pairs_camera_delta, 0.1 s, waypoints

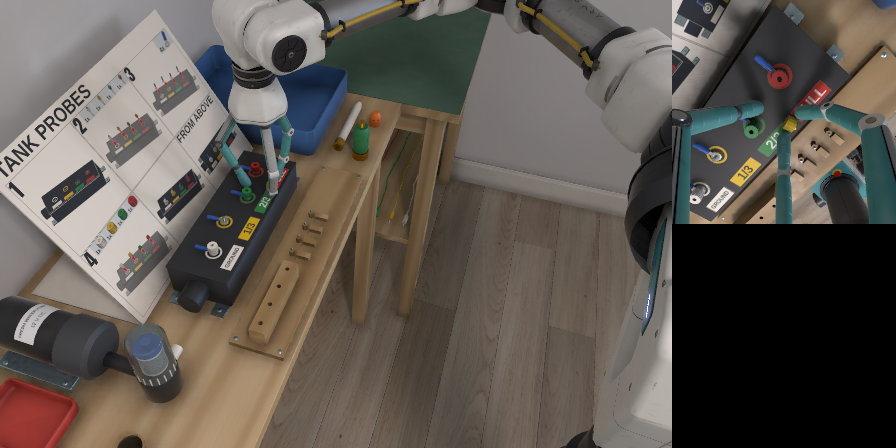R -116 -67 969, -1 68 74, 99 12 -10, 35, tips 0 -31 200, 18 10 200, -17 10 200. Base. Camera 741, 1 -68 -73

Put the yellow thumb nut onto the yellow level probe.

position x=+0 y=+0 z=+1 rotation rx=+0.1 ry=+0.0 rz=+0.0 grip=-2 index index_x=-3 index_y=-2 index_z=+1 middle middle_x=+3 middle_y=-1 middle_z=+1 | base forward=+0 left=+0 turn_left=+0.0
